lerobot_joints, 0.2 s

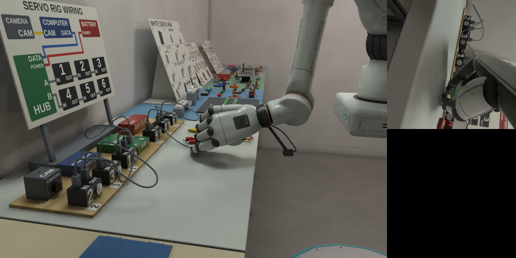R joints -41 43 128 56 -74 -51, 599 244 22, 74 -46 -50, 57 81 10, 0, tips 28 54 175, 30 87 178, 8 53 98, -14 52 85, -30 52 79. Torso joints 584. Base. Camera 407 1161 344, 22 -94 -28, -97 -23 1
{"j1.pos": -41.0, "j2.pos": 42.6, "j3.pos": 128.2, "j4.pos": 56.3, "j5.pos": -74.0, "j6.pos": -51.3, "grip.pos": 0, "thumb_x.pos": 28.2, "thumb_y.pos": 54.4, "thumb_z.pos": 174.9, "index_x.pos": 30.3, "index_y.pos": 86.7, "index_z.pos": 178.4, "middle_x.pos": 7.9, "middle_y.pos": 52.5, "middle_z.pos": 97.7, "ring_x.pos": -13.9, "ring_y.pos": 52.2, "ring_z.pos": 85.1, "little_x.pos": -30.0, "little_y.pos": 52.2, "little_z.pos": 79.4, "t1.pos": 584.2, "forward.pos": 0.0, "left.pos": 0.0, "turn_left.pos": 0.0}

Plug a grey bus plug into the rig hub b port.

{"j1.pos": -41.0, "j2.pos": 42.6, "j3.pos": 128.2, "j4.pos": 56.1, "j5.pos": -74.0, "j6.pos": -51.1, "grip.pos": 0, "thumb_x.pos": 34.1, "thumb_y.pos": 60.2, "thumb_z.pos": 173.0, "index_x.pos": 29.7, "index_y.pos": 80.8, "index_z.pos": 176.4, "middle_x.pos": 7.9, "middle_y.pos": 52.6, "middle_z.pos": 97.7, "ring_x.pos": -14.0, "ring_y.pos": 51.5, "ring_z.pos": 85.7, "little_x.pos": -29.1, "little_y.pos": 52.3, "little_z.pos": 79.4, "t1.pos": 584.0, "forward.pos": 0.0, "left.pos": -0.1, "turn_left.pos": 0.0}
